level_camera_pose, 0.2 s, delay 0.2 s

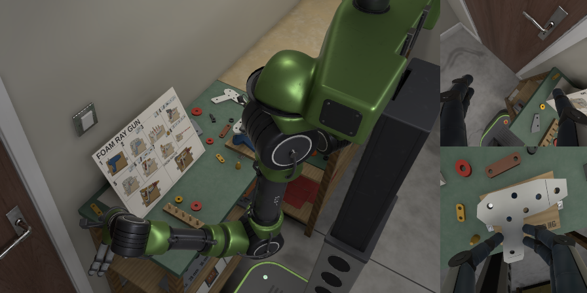R 159 1182 1195, 2 100 3, 71 -4 70, 30, tips 0 -25 145, 12 23 146, -12 22 147. L -283 994 573, -49 87 8, -7 -13 99, 126, tips 0 75 145, 12 -74 147, -12 -74 147. Base. Camera 1281, 2 73 68, 100 -3 0
R540796549502600503571496570030t500500500i500500500m500500500 L429749393451587508493487599126t500500500i500500500m500500500 B500500500

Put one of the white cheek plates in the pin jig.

R540798549499600498572502570015t500514496i500489496m500488496
